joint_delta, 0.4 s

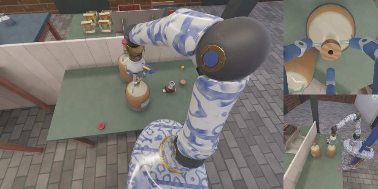R joints -8 16 30 107 -9 60 -78, 401 228 1004, -1 0 -100, -50 86 0, 70, tips 0 -43 146, 37 21 146, -38 22 146. Torso joints 511. Base. Camera 6 158 1519, 50 5 -87, 11 -99 0

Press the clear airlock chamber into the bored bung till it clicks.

R502494501494504511496502t500499500i501501500m499501500 B500500500
